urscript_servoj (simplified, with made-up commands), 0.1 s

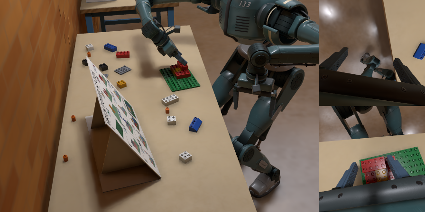R joints 79 49 -89 114 -60 91 -96, 282 -143 72, -60 21 -77, 34 94 -1, 71. L joints 124 80 -119 116 -83 92 -114, 370 379 128, 0 1 -100, 51 -86 -1, 110. Torso joints 260. Base. Camera 1271 1176 977, -45 -69 -58, -82 57 -4
right: servoj([1.3808, 0.8569, -1.5484, 1.9924, -1.0482, 1.5865, -1.6729])
right: rq_move(89)
left: servoj([2.1585, 1.4025, -2.0749, 2.0296, -1.4569, 1.6032, -1.9979])
left: rq_move(0)
set_torso([0.260])
set_base([0.000, 0.000, 0.0000])

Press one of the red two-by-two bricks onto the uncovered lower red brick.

right: servoj([1.4272, 0.8382, -1.5287, 1.9330, -1.0386, 1.6054, -1.5905])
right: rq_move(120)
